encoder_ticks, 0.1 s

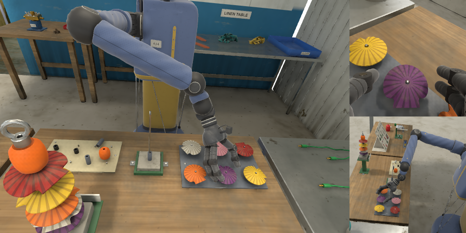R joints 102 8 -113 96 -39 -29 -139, 893 258 65, 63 39 -67, 61 -79 11, 101, tips 0 -63 177, 15 61 178, -15 61 178. Torso joints 564. Base. Camera 1361 -14 655, -80 8 -60, 4 100 9
3213,2140,762,3136,1606,1719,471,101,0,-63,177,15,61,178,-15,61,178,564,0,0,2048

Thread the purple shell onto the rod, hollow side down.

3201,2139,755,3131,1620,1710,461,102,0,-63,177,15,61,178,-15,62,178,564,0,0,2048
